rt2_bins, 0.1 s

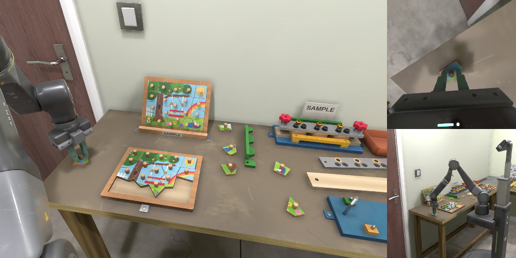R 480 258 826, 1 0 -100, 90 -43 0, 23. Base. Camera 27 -186 1331, 79 12 -60, 16 -99 2

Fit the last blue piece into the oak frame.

0 128 128 128 128 128 128 255 128 128 128
